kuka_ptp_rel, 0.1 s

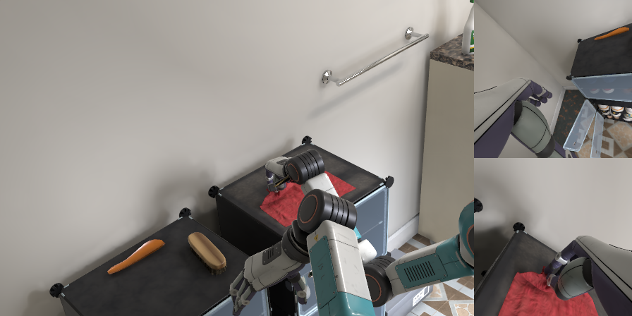R joints 48 16 40 93 -27 -79 5, 530 -639 53, 14 -25 -96, 46 -84 29, 0, tips 15 48 119, 23 58 122, 3 53 123, -13 48 120, -28 50 106. L joints 118 20 -81 101 77 -96 79, 520 -33 248, 0 0 -100, -100 0 0, 93, tips 15 10 122, 21 -103 119, 4 -105 123, -13 -106 119, -28 -102 98. Torso joints 320. Camera 446 761 1057, 11 -84 -54, -99 -6 -10

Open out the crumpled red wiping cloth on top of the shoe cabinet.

R: PTP_REL {A1 -1.94, A2 -1.13, A3 -1.71, A4 1.45, A5 -3.36, A6 0.75, A7 4.60}
L: PTP_REL {A1 -0.01, A2 -0.03, A3 -0.02, A4 0.03, A5 -0.02, A6 -0.01, A7 0.05}
